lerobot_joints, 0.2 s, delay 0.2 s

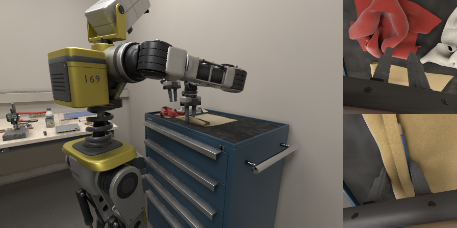R joints 78 32 -84 99 -100 91 -6, 443 -111 412, 0 0 -100, 95 -31 0, 32. L joints 92 20 -87 64 -81 89 -63, 546 82 491, -5 -16 -99, 95 -31 0, 25. Torso joints 483. Base. Camera -308 -557 614, 78 60 -20, 61 -79 0
{"right_j1.pos": 77.7, "right_j2.pos": 32.5, "right_j3.pos": -83.6, "right_j4.pos": 98.9, "right_j5.pos": -100.3, "right_j6.pos": 91.4, "right_j7.pos": -6.2, "right_grip.pos": 29, "left_j1.pos": 91.5, "left_j2.pos": 19.6, "left_j3.pos": -87.3, "left_j4.pos": 64.1, "left_j5.pos": -81.3, "left_j6.pos": 88.9, "left_j7.pos": -63.3, "left_grip.pos": 23, "t1.pos": 483.4, "forward.pos": 0.0, "left.pos": 0.0, "turn_left.pos": 0.0}

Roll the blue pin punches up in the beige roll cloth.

{"right_j1.pos": 77.1, "right_j2.pos": 33.1, "right_j3.pos": -83.7, "right_j4.pos": 105.9, "right_j5.pos": -100.5, "right_j6.pos": 92.2, "right_j7.pos": 0.1, "right_grip.pos": 26, "left_j1.pos": 91.5, "left_j2.pos": 19.7, "left_j3.pos": -87.3, "left_j4.pos": 64.3, "left_j5.pos": -81.3, "left_j6.pos": 88.9, "left_j7.pos": -63.3, "left_grip.pos": 23, "t1.pos": 483.5, "forward.pos": 0.0, "left.pos": 0.0, "turn_left.pos": 0.0}
